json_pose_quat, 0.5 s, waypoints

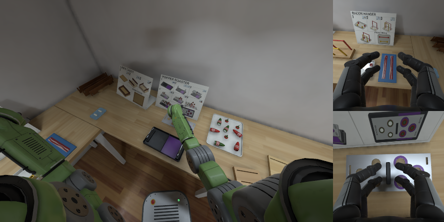R 649 -135 55, 39 -23 -89, -51 -86 0, 30, tips 19 -23 147, 18 23 147, -18 23 146, -18 -23 147. L 414 682 378, 35 74 -58, 91 -43 0, 40, tips 18 28 147, 18 -28 147, -18 -28 147, -18 28 147. Base. Camera 111 -2 803, 65 -3 -76, -5 -100 0
{"right": {"position": [0.649, -0.135, 0.055], "rotation": [0.062, 0.938, -0.259, 0.223], "gripper": 0.030, "thumb": [0.019, -0.023, 0.147], "index": [0.018, 0.023, 0.147], "middle": [-0.018, 0.023, 0.146], "ring": [-0.018, -0.023, 0.147]}, "left": {"position": [0.414, 0.682, 0.378], "rotation": [0.247, -0.749, -0.476, -0.389], "gripper": 0.040, "thumb": [0.018, 0.028, 0.147], "index": [0.018, -0.028, 0.147], "middle": [-0.018, -0.028, 0.147], "ring": [-0.018, 0.028, 0.147]}, "base": [0.000, 0.000, 0.000]}

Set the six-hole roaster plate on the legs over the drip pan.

{"right": {"position": [0.648, -0.135, 0.029], "rotation": [0.061, 0.937, -0.259, 0.226], "middle": [-0.018, 0.023, 0.147], "ring": [-0.018, -0.024, 0.147]}}
